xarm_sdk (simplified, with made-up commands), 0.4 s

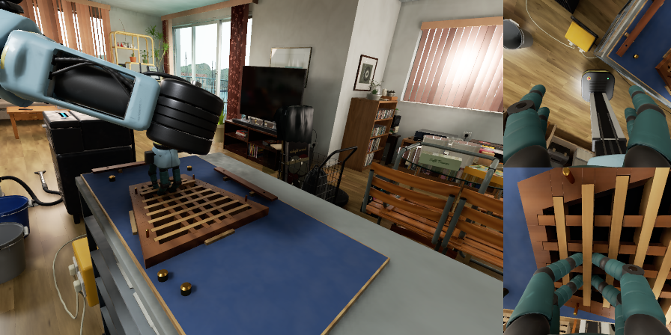R 405 -282 41, 6 10 -99, -53 -84 -11, 6, tips 18 -10 131, 19 12 130, -19 11 130, -19 -11 130. L 385 144 308, 0 0 -100, 0 -100 0, 112, tips 19 66 131, 19 -66 131, -19 -66 131, -19 66 131. Base. Camera -172 -666 372, 91 21 -35, 25 -97 8
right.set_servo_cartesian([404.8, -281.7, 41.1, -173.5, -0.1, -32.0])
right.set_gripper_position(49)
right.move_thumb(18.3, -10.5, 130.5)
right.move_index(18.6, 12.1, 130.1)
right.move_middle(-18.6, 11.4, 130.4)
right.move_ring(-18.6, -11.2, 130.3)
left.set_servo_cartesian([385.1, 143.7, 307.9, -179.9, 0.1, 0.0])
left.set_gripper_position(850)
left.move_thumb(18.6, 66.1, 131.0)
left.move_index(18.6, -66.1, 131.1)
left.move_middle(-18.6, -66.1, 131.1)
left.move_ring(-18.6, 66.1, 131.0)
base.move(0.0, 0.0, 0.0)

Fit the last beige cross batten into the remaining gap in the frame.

right.set_servo_cartesian([404.8, -281.3, 33.0, -173.5, -0.1, -32.0])
right.set_gripper_position(0)
right.move_thumb(18.1, 1.1, 125.9)
right.move_index(18.6, -7.5, 120.6)
right.move_middle(-18.6, -9.2, 120.3)
right.move_ring(-18.6, 7.1, 121.9)
left.set_servo_cartesian([385.0, 143.7, 308.0, -179.9, 0.0, 0.0])
base.move(0.0, -0.1, 0.0)
